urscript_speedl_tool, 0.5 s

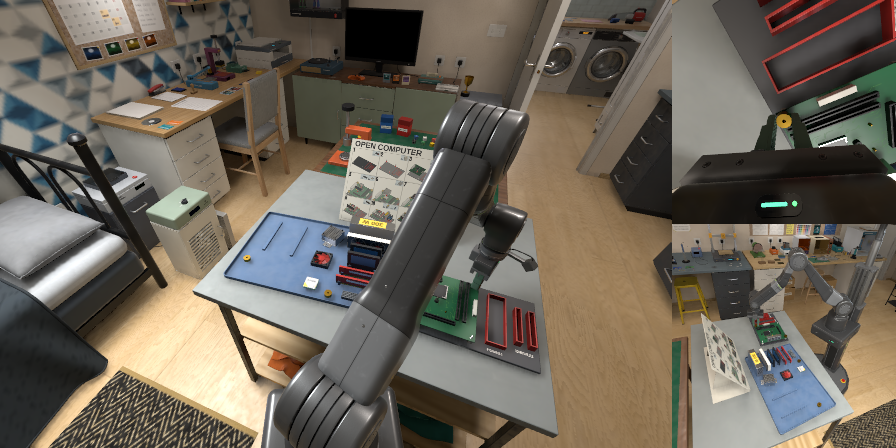R 404 692 547, 0 100 0, -67 0 -74, 21. Base. Camera 744, 0 65 76, 100 0 0

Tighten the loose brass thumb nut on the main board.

speedl(in_tool([0.000, 0.000, 0.000, 0.00, -0.01, 2.21]), a=5)
rq_move(255)
set_base([0.000, 0.000, 0.000])
